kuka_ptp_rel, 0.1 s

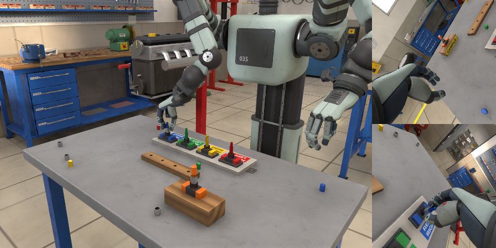R joints 123 -11 39 109 66 -23 96, 410 -142 62, 1 0 -100, 8 -100 0, 18, tips 12 24 104, 20 55 105, 5 55 105, -8 33 55. L joints 146 8 -44 124 -46 2 -44, 433 349 152, -1 0 -100, -96 26 1, 22, tips 12 -22 105, 20 -56 105, 5 -56 105, -9 -34 55. Torso joints 767. Base. Camera 1074 538 411, -70 -63 -34, -67 74 0

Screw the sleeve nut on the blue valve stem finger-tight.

R: PTP_REL {A1 1.58, A2 0.01, A3 -0.69, A4 5.16, A5 -2.19, A6 8.46, A7 -5.26}
R: GRIP(18.4)
L: PTP_REL {A1 -0.04, A2 -0.02, A3 0.05, A4 -0.07, A5 0.03, A6 0.00, A7 0.08}
L: GRIP(21.4)
